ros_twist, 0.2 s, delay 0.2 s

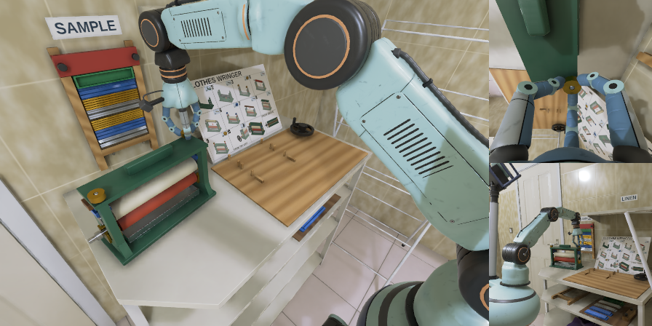R 619 98 204, 3 -10 -100, 91 -40 6, 22, tips 0 -18 145, 20 8 145, -13 12 146. Base. Camera 102 371 524, 57 -56 -60, -68 -73 3

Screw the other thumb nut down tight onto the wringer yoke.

twist: {linear: {x: -0.002, y: 0.000, z: 0.000}, angular: {x: 0.02, y: -0.02, z: -0.35}}
gripper: {position: 0.007}
thumb: {thumb_x: 0.000, thumb_y: 0.000, thumb_z: 0.000}
index: {index_x: -0.003, index_y: 0.010, index_z: 0.001}
middle: {middle_x: -0.003, middle_y: -0.006, middle_z: 0.004}
cmd_vel: {linear: {x: 0.000, y: 0.000}, angular: {z: 0.00}}
